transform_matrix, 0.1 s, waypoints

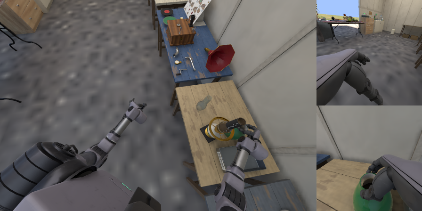R 667 -417 827, 49 44 -75, 68 -73 2, 50, tips 15 13 124, 23 76 125, 5 78 124, -12 43 55, -28 40 50. L 442 366 777, 64 10 -77, 12 -99 -3, 96, tips 15 12 123, 26 -105 124, 5 -106 125, -16 -106 122, -40 -102 103. Base. Camera 210 31 1596, 33 21 -92, 53 -85 0
right matrix: 0.541 0.682 0.492 0.667 0.522 -0.731 0.440 -0.417 0.660 0.018 -0.751 0.827; gripper: 0.050; thumb: 0.015 0.013 0.124; index: 0.023 0.076 0.125; middle: 0.005 0.078 0.124; ring: -0.012 0.043 0.055; little: -0.028 0.040 0.050
left matrix: 0.762 0.123 0.636 0.442 0.073 -0.992 0.103 0.366 0.643 -0.032 -0.765 0.777; gripper: 0.096; thumb: 0.015 0.012 0.123; index: 0.026 -0.105 0.124; middle: 0.005 -0.106 0.125; ring: -0.016 -0.106 0.122; little: -0.040 -0.102 0.103
base: 0.000 0.000 0.000

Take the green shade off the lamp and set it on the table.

right matrix: 0.550 0.682 0.483 0.667 0.513 -0.731 0.449 -0.417 0.659 0.000 -0.752 0.827; gripper: 0.035; thumb: 0.017 0.036 0.120; index: 0.022 0.069 0.124; middle: 0.005 0.067 0.122; little: -0.027 0.040 0.051
left matrix: 0.762 0.122 0.636 0.442 0.073 -0.992 0.103 0.366 0.643 -0.032 -0.765 0.777
